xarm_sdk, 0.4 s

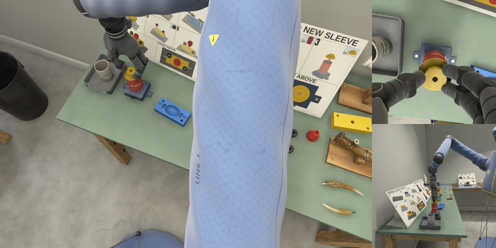R 765 151 144, -1 0 -100, -8 -100 0, 23, tips 0 -24 176, 15 21 177, -15 22 178. Base. Camera 285 -169 901, 38 10 -92, 21 -98 -2
arm.set_servo_cartesian([765.0, 150.5, 144.4, -179.8, 0.4, -4.9])
arm.set_gripper_position(131)
arm.move_thumb(0.0, -24.1, 176.4)
arm.move_index(15.2, 21.3, 177.3)
arm.move_middle(-15.2, 22.4, 178.1)
base.move(0.0, 0.0, 0.0)

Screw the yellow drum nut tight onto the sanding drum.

arm.set_servo_cartesian([766.0, 150.0, 144.1, -180.3, 0.6, -54.8])
arm.set_gripper_position(49)
arm.move_thumb(0.0, -10.9, 171.9)
arm.move_index(15.2, 14.0, 175.0)
arm.move_middle(-15.2, 11.5, 174.1)
base.move(-0.1, 0.1, 0.0)
